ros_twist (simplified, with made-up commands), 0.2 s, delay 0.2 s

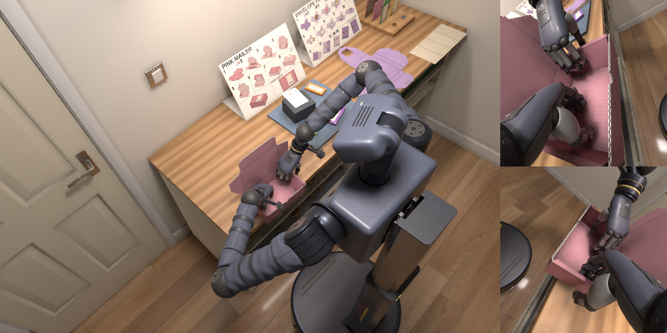R 420 -80 861, 0 -9 -100, 5 99 -9, 31, tips 16 22 124, 22 67 126, 4 70 125, -12 71 122, -28 90 109. L 419 69 837, 1 -1 -100, -46 89 -1, 42, tips 14 -20 124, 20 -78 126, 4 -76 125, -13 -77 121, -27 -79 109. Base. Camera -182 535 2184, 48 -33 -82, -68 -73 -11

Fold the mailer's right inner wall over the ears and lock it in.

right_twist: {linear: {x: 0.000, y: 0.000, z: 0.000}, angular: {x: 0.00, y: 0.00, z: 0.00}}
right_gripper: {position: 0.027}
right_thumb: {thumb_x: 0.000, thumb_y: 0.000, thumb_z: 0.000}
right_index: {index_x: 0.000, index_y: 0.000, index_z: 0.000}
right_middle: {middle_x: 0.000, middle_y: 0.000, middle_z: 0.000}
right_ring: {ring_x: 0.000, ring_y: 0.000, ring_z: 0.000}
right_little: {little_x: 0.000, little_y: 0.000, little_z: 0.000}
left_twist: {linear: {x: 0.000, y: 0.000, z: 0.000}, angular: {x: 0.00, y: 0.00, z: 0.00}}
left_gripper: {position: 0.039}
left_thumb: {thumb_x: -0.003, thumb_y: -0.017, thumb_z: 0.002}
left_index: {index_x: -0.003, index_y: 0.006, index_z: -0.001}
left_middle: {middle_x: 0.000, middle_y: 0.005, middle_z: 0.000}
left_ring: {ring_x: 0.000, ring_y: 0.000, ring_z: 0.000}
left_little: {little_x: 0.000, little_y: 0.000, little_z: 0.000}
cmd_vel: {linear: {x: 0.000, y: 0.000}, angular: {z: 0.00}}
